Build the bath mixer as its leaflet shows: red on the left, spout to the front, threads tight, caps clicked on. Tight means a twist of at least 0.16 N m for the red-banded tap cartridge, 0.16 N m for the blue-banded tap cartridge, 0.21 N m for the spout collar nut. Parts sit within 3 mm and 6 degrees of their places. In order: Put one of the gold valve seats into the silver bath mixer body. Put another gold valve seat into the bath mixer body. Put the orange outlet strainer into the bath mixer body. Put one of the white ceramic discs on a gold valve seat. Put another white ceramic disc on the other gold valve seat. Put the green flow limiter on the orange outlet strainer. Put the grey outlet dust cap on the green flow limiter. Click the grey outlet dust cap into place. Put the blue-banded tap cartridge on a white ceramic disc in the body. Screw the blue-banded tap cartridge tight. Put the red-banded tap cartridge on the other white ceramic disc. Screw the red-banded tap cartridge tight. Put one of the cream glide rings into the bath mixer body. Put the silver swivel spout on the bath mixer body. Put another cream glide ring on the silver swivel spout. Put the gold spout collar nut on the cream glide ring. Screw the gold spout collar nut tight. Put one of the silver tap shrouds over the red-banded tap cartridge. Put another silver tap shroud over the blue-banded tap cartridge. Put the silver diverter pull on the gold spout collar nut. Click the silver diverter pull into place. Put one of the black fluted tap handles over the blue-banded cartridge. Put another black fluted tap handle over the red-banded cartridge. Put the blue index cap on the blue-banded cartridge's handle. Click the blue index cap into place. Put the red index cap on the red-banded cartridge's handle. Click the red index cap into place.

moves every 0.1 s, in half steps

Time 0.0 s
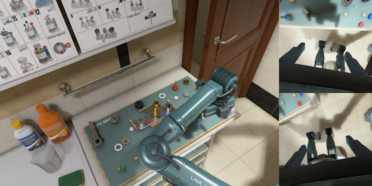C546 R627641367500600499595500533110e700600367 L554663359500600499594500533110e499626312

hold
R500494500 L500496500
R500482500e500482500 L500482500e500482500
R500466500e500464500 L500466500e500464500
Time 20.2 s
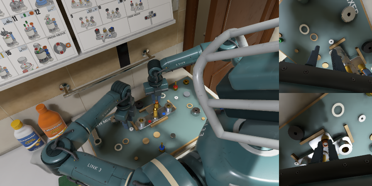C546 R506692416500600499598500518014e577616412 L471686377500600499534501594034e433627313

R500506500500530500500
R500504500500534500500e496490498
R500502500500532500500
R500500500500520500500
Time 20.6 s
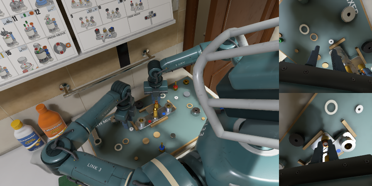C546 R506693416500600499600500494014e576615412 L471686377500600499534501594034e433627313

L500500500
hold
hold
R500500500500500500519 L500500500500498500500
hold
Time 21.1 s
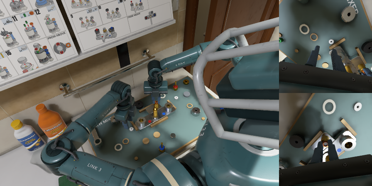C546 R506693416500600499600500491016e576615412 L471686377500600499533501594034e433627313

hold
hold
hold
hold
R501492502500498500500
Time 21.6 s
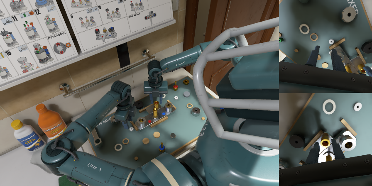C546 R506693416500600499600500491033e576615412 L471686377500600499533501594034e433627313

R504478502500492500500
R518478510500486500500
R543492523500482500500
R563510531500478500500 L500506504500484500500
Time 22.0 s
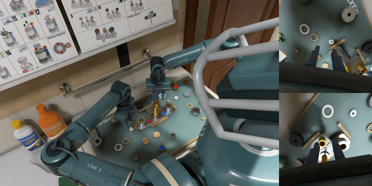C546 R510689418500600499600500501033e581614413 L471686377500600499533501594034e433627313

R571524538500478500500 L503518512500452500500
R575532540500478500500 L503536519500430500500
R575534540499476498500 L503554524500424500500
R565530535502480499500 L504558521500424500500
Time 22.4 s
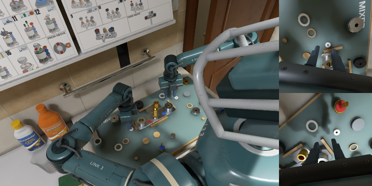C546 R526696427500600499598500518033e596616417 L472693381500600499489501599034e435631317

R549524526502484499500 L502548515500424500500e510518515
R531516516499490498500 L500530507502440499500
R513506506 L499512503502472499500
R503500501500500500500
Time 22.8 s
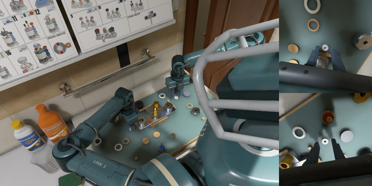C546 R534699431501600499597499526033e602619417 L472701383500600499450501586034e436634318

hold
hold
L501510497
L501520497501500502500
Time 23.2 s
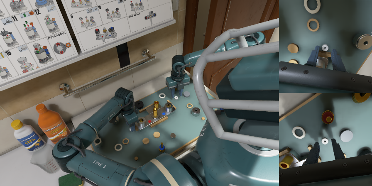C546 R534699430501600499597499526033e602618417 L472701383500600499450501586034e436634318

L499522498
L500516500500500500500
L500508500
hold
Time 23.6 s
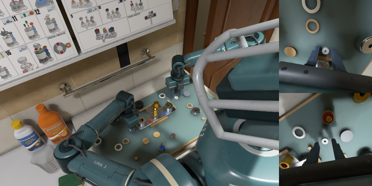C546 R534699431501600499597499526033e602618417 L472705382500600499450501586034e436636318

L500500500
hold
L500500500500500500466
hold
hold
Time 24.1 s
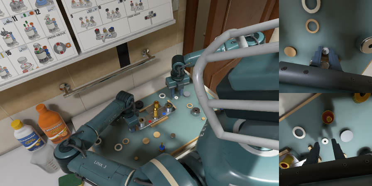C546 R534699430501600499597499526033e602618417 L472705382500600499450501586019e436636318

hold
R500502500 L500496500500506500500
R498510501 L500480500500536500500
R498520501 L501458502500568500500
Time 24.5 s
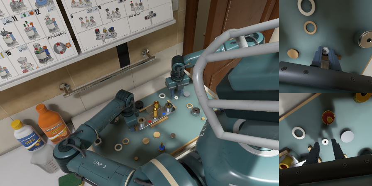C546 R534701431501600499597499526033e602619417 L472702383500600499466501594018e436635318

R498520501e493502500 L509438504500584500500
R500516500 L520432506498586501500
R500508500 L536452513498586501500
L549478521499586498500
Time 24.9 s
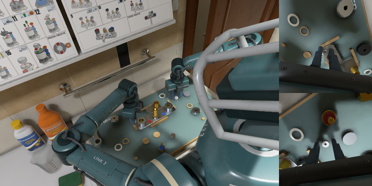C546 R534704431501600499597499526033e600620417 L478690385500600499531501595018e437629321

L550498523499586498500
L542508518500580500500
L524510508500550500500
L508504502
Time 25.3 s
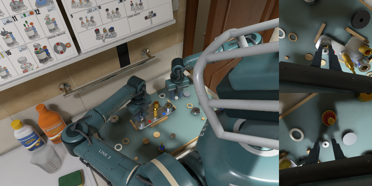C546 R534704431501600499597499526033e600620417 L485691388500600499570501571018e442629328

hold
hold
L500504500
L498510501
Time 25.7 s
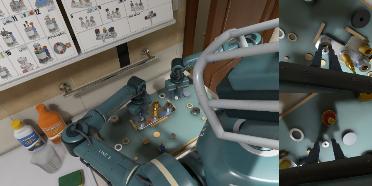C546 R533704431501600499597499526033e600620417 L485692388500600499570501571018e442629328

L498512501500490500500
L500510500500480500500
L500506500501474502500
L500504500501470502500
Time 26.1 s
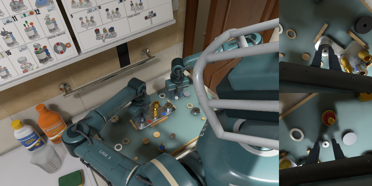C546 R533704431501600499597499526033e600620417 L485694388499600499558501581018e442630328

L502504499500466500500
L500502500500468500500
L500500500502480499500
hold
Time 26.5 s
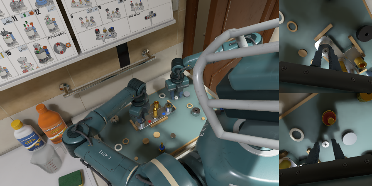C546 R533704431501600499597499526033e600620417 L485694388500600499542501591018e442631328

hold
hold
R500500500501500502466 L500500500500500500512
hold
hold
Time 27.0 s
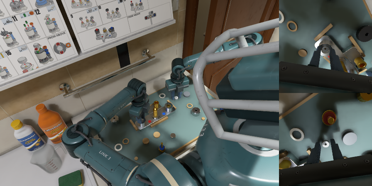C546 R533704431500600500597500526024e601620417 L485694388500600500542501591029e442631328

hold
hold
hold
R498490497 L498494497
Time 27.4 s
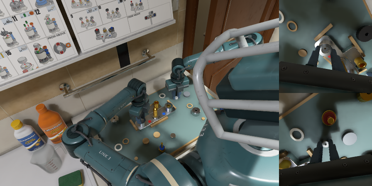C546 R533703431500600500597500526017e601620417 L485694388500600500542501591030e442631328

R495472492 L496482490
R487458475 L490478473
R474450455 L479490445
R462452436499500498500 L470504422
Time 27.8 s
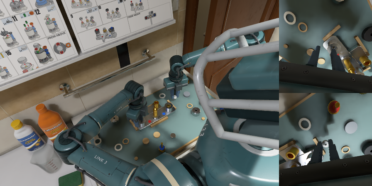C546 R529694424500600500597500526017e600615417 L482691379500600500542500591030e438629322

R457460428 L466512413e462498425
R460476433 L465516411e466498420
R469492447 L466518413e469502413
R480502465 L465520411497500499500e474502410
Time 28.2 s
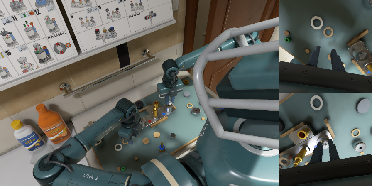C546 R521690410501600500597499526017e592612416 L474694360500600500542500591030e430630303

R491500486 L465518411
L466518413
L466516413
L470512422
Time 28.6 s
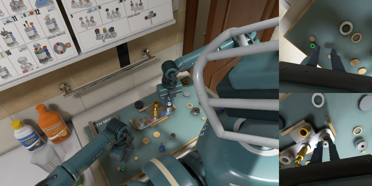C546 R521690409500600500597500526017e591612415 L467698340500600499542501591030e427630281

L476508440
L487504461
L494502483
hold
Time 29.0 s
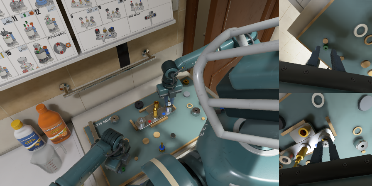C546 R521690409500600500597500526017e591612415 L465699333500600499542501591030e428629270

hold
hold
R497506499
R496510500500502500500
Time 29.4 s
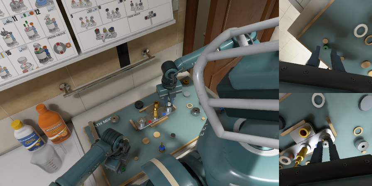C546 R521691409501600500597500526017e591612415 L465699333500600499542501591030e428629270

R497512499500510500500
R500510500501518502500
R500506500501526502500
R500504500500532500500
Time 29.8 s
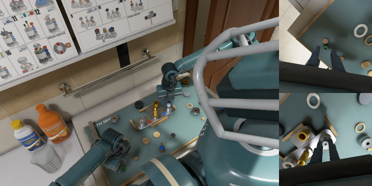C546 R520692409500600500600500510017e591613415 L465699333500600499542501591030e428629270

R500502500499534498500
R500502500500532500500
R500500500500520500500
hold
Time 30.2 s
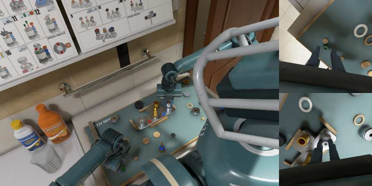C546 R520693409500600500600500491017e590613415 L465699333500600499542501591030e428629270

hold
R500500500
R500500500500500500533
hold
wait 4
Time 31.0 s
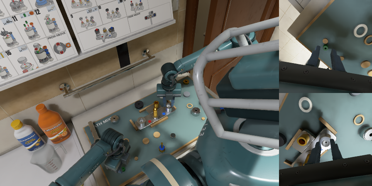C546 R520693409500600500600500491031e590613415 L465699333500600499542501591030e428629270

hold
hold
hold
hold
R501498502 L500502500
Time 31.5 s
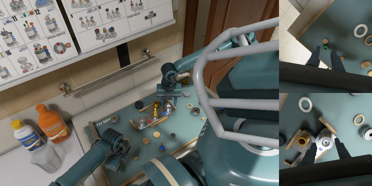C546 R520693409500600500600500491050e590613415 L465699333500600499542501591030e428629270

R507484503500496500500 L500512500
R515470509500490500500 L501522502
R540468526500484500500 L501524502
R567474543500478500500e572484502 L500520500
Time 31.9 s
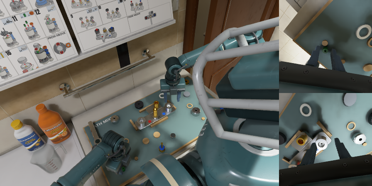C546 R527687414500600500600500500050e596611416 L465703333500600499542501591030e427630271

R581482553500478500500e584486499 L500510500
R584488554500478500500
R584494554499478498500
R583496552501478497500
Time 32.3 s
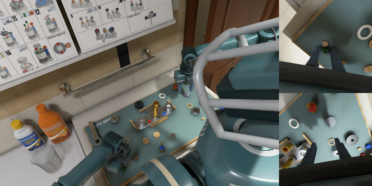C546 R545685425500600499598500517050e614610415 L465704333500600499542501591030e427631271

R568498544502482499500
R551500532500486500500
R527500516
hold
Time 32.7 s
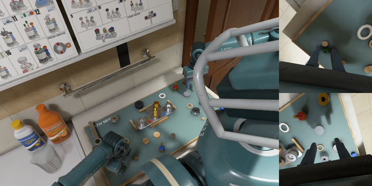C546 R554685431500600499597500526050e624611413 L465704333500600499542501591030e427631271

hold
hold
hold
L500500500500500500470
hold
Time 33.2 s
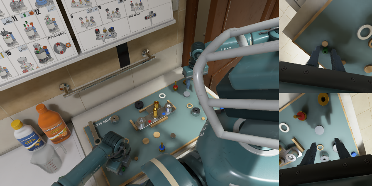C546 R554684431500600499597500525050e624611413 L465704333500600499542501591028e427631271

hold
hold
hold
hold
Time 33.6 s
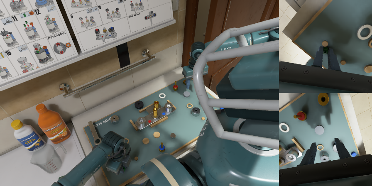C546 R554684431500600500597500525050e624611413 L465704333500600499542501591014e427631271

L501488502
L504466507500504500500
L512448523500506500500
L526438548500508500500
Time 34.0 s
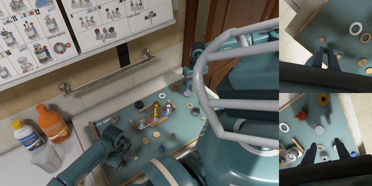C546 R554684431500600500597500525050e624611413 L467695337500600499544501590014e427629273

L534436568500510500500e495478586
L539442577500510500500
L542448582500510500500
L544456584500510500500
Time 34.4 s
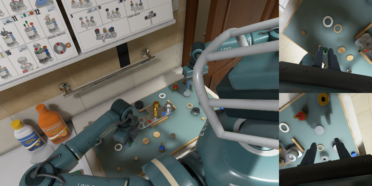C546 R554684431500600500597500525050e624611413 L475683355500600499551501586014e427625294

L546462587500510500500
L545466590502510499500
L545472590502510499500
L546480592502510499500
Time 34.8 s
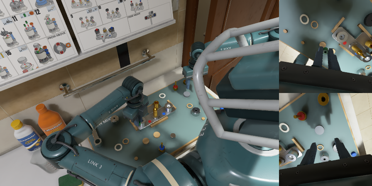C546 R554684431500600500597500525050e624611413 L485676374500600499558501582014e434622316

L547486593501510502500
L547494593501510502500e561488585
L547506593502510499500
L544520593502510499500
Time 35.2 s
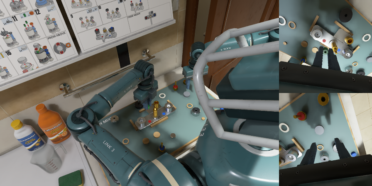C546 R554684431500600500597500525050e624611413 L495676395500600499564501577014e447621335

L542534589503510501500
L541550583503510501500
L534556568500510500500
L523556552500508500500
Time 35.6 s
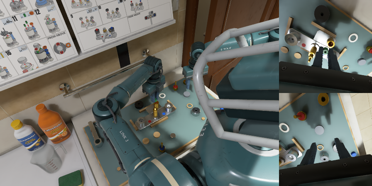C546 R554684431500600500597500525050e624611413 L503686412500600498569501572014e463626348

L513542532
R500500500 L504522514503502501500
hold
hold
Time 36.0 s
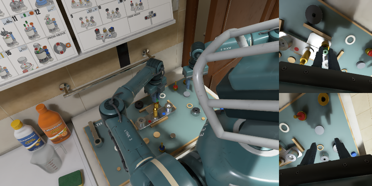C546 R554684431500600500597500525050e624611413 L504690415499600500570501571014e467628350

hold
L497504499
L497506499
L497508499
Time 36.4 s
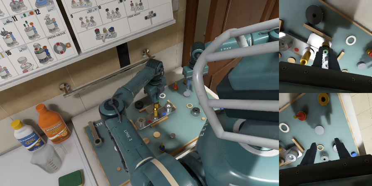C546 R554684431500600499597500525050e624611413 L504691415499600499570501571014e467629350

L500508500500498500500
L500508500500490500500
L500508500500482500500
L500508500500474500500
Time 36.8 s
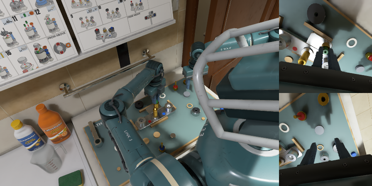C546 R554684431500600499597500525050e624611413 L504693414500600499563501578014e467630350

L500506500500470500500
L500506500500466500500
L500502500500466500500
L500500500500480500500
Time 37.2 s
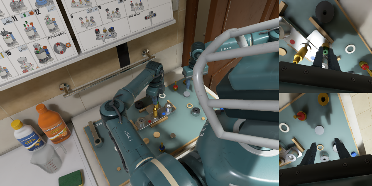C546 R554684431500600499597500525050e624611413 L504694414500600499543501590014e467630350

hold
hold
L500500500500500500527
hold
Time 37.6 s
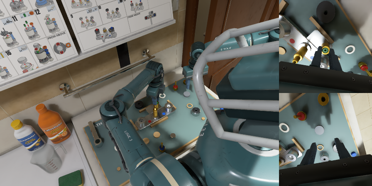C546 R554684431500600499597500525050e624611413 L504694414500600499542501591024e467630350

hold
hold
hold
hold
R498502501 L500496500
